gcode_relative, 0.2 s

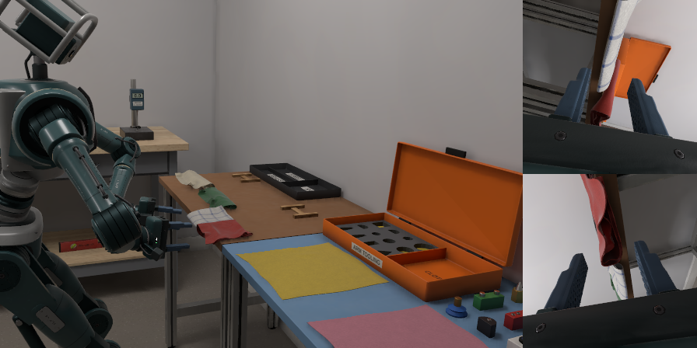R 387 -142 9, 96 25 -14, -13 -3 -99, 52. L 401 15 8, 95 -28 -12, 12 -3 99, 41. Base. Camera 11 -1525 526, 39 89 -23, 92 -39 3

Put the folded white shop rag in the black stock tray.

T1 G91 G1 X5.2 Y0.4 Z0.1
T2 G91 G1 X4.1 Y-0.2 Z-0.2
